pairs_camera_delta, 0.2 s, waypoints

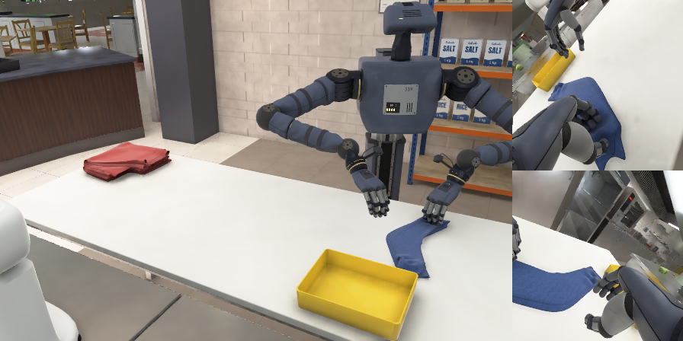R 385 127 1371, 17 97 17, 32 10 -94, 38, tips 15 20 124, 21 73 126, 4 73 125, -13 74 122, -28 76 109. L 604 161 1471, 2 92 40, 87 -22 44, 29, tips 15 -28 124, 21 -74 125, 4 -70 125, -12 -67 121, -28 -69 109. Base. Camera 783, -4 -91 -41

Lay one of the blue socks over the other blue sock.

R: position x=-6 y=-7 z=+34 rotation rx=-2.3 ry=-3.3 rz=-2.9 thumb thumb_x=+0 thumb_y=+0 thumb_z=+0 index index_x=+0 index_y=+0 index_z=+0 middle middle_x=+0 middle_y=+0 middle_z=+0 ring ring_x=+0 ring_y=+0 ring_z=+0 little little_x=+0 little_y=+0 little_z=+0 | L: position x=+0 y=+0 z=+0 grip=+1 thumb thumb_x=+0 thumb_y=+0 thumb_z=+0 index index_x=+0 index_y=+0 index_z=+0 middle middle_x=+0 middle_y=+0 middle_z=+0 ring ring_x=+0 ring_y=+0 ring_z=+0 little little_x=+0 little_y=+0 little_z=+0 | base forward=+0 left=+0 turn_left=+0.0
